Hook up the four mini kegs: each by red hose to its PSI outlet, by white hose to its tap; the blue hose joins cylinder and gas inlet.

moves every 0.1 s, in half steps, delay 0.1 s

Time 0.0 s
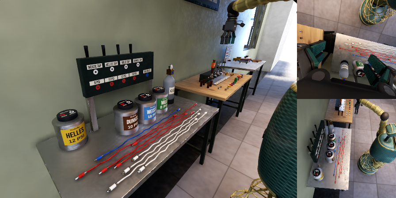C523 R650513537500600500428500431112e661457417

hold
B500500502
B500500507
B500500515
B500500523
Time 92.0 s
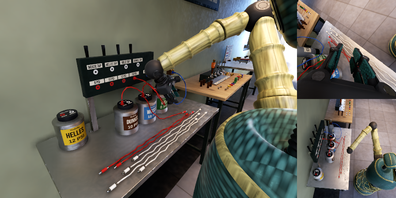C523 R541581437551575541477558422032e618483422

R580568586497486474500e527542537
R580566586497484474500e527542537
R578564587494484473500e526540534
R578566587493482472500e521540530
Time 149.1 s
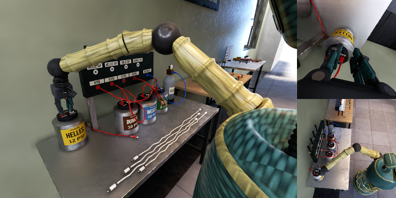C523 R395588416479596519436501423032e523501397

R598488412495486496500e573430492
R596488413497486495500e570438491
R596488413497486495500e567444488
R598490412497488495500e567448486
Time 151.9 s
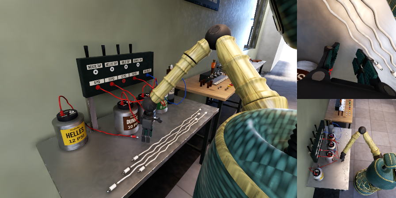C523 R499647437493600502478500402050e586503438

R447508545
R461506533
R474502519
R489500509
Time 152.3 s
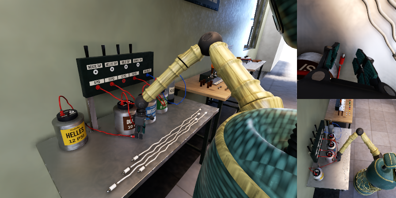C523 R488649447493600502478500402050e581510442

hold
R500500500500500500500
hold
hold
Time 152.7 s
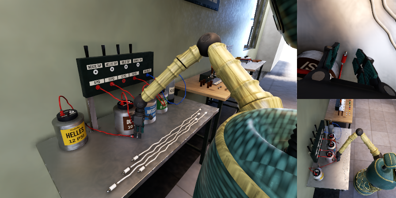C523 R487649448493600502478500402050e580511442

hold
R494504501500500500477
R488510502500498500500
R481520503
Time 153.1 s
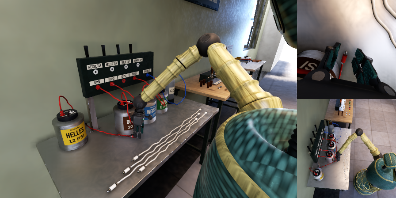C523 R486650448493600502478500402036e579511442

R481526503500498500500
R488524502
R494516501
R498508501
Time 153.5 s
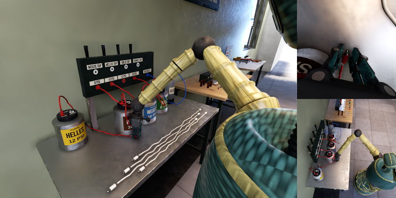C523 R483655449493600501480500402027e574514443

hold
hold
R499500498500500500473
Re505504504
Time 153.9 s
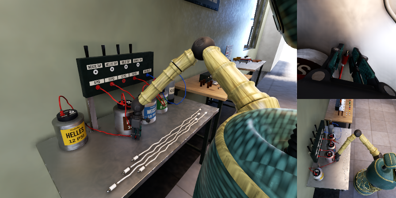C523 R483656449493600502480500402027e574515443

hold
hold
R500498500
hold
hold
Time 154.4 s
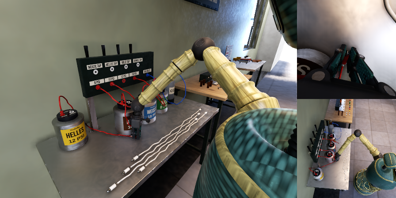C523 R483656449493600501480500402014e574516444

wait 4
R502498499
hold
hold
hold
R504496498
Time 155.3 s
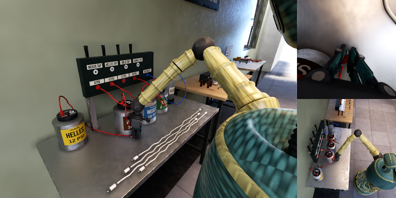C523 R483655449493600501480500402014e575515444

R514492497500496500500
R529488495500484500500
R545488495500472500500
R560490497500456500500
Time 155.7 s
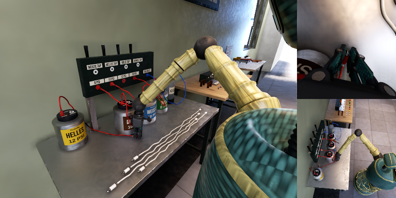C523 R486654449493600501485500401014e578514444

R566494500500444500500e588518527
R565498505500436500500
R559504508499436498500
R550508507499444498500
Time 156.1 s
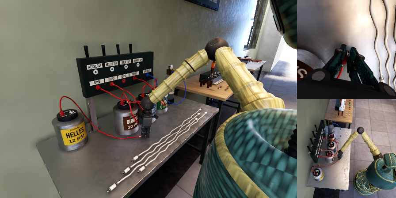C523 R499653449492600499523501403014e595517449

R537510505500456500500e546528518
R523510504500472500500
R511510503500486500519
R502506499500494500500
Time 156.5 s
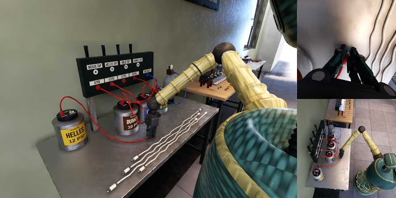C523 R508655450493600496554500416014e606522452

hold
hold
R500496500500500500522
R496482497
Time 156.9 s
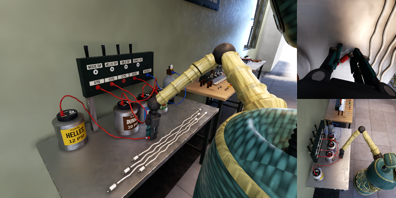C523 R508655450494600496556500417033e606523452

R493468495
R492460493
R493462495
R495478496
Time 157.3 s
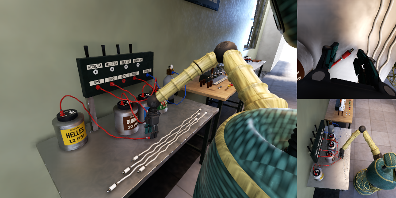C523 R507650449493600496556501417056e607520451

R497492499
hold
R500500500
R502500499501500497500
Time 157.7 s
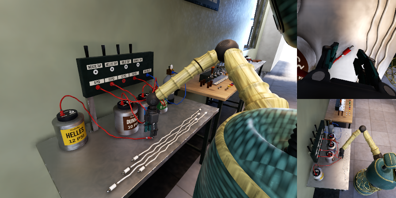C523 R506647449493600496556500417055e607518450

R503498496505500493500e481492495
R503498494512500484500
R508498489521498472500
R510496485529496461500e383446453
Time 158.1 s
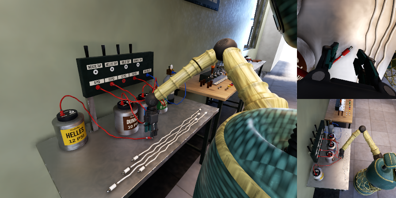C523 R507647448499600500556500417056e603516449

R513494482535496456500e369458449
R514494483537496452500e357464440
R514494483538496449500e344472429
R513494482538494449500e342484421
